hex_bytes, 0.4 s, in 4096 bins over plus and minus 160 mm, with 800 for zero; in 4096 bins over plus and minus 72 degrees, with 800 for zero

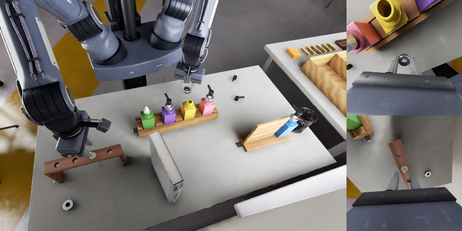R -228 526 227, 0 100 0, 5 0 -100, 28. L 93 611 554, 1 100 0, -95 0 30, 30. Base. Camera 693, 4 83 56, 100 -5 0

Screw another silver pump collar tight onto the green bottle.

800800800800800800BEFAD29703D1801803497D07800800800
